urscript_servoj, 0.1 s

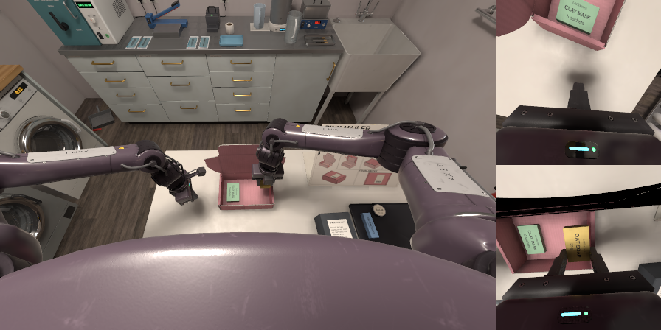R joints 69 25 -98 91 -73 -19 152, 421 -69 120, 0 0 -100, 4 -100 0, 43. L joints 74 58 -112 111 -52 -15 64, 364 216 112, 0 -14 -99, -96 -29 4, 0. Torso joints 891. Base. Head 0 60. Camera 123 2 784, 50 0 -87, 0 -100 0
servoj([1.2011, 0.4285, -1.7149, 1.5824, -1.2675, -0.3365, 2.6547]) # right
rq_move(155) # right
servoj([1.2976, 1.0136, -1.9601, 1.9367, -0.9140, -0.2622, 1.1140]) # left
rq_move(255) # left
set_torso([0.891])
set_base([0.000, 0.000, 0.0000])
set_head([0.0014, 1.0464])

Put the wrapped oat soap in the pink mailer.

servoj([1.1893, 0.3413, -1.7116, 1.4916, -1.2645, -0.3430, 2.6597]) # right
rq_move(160) # right
servoj([1.2977, 1.0136, -1.9601, 1.9379, -0.9141, -0.2630, 1.1149]) # left
set_base([0.000, 0.000, -0.0001])
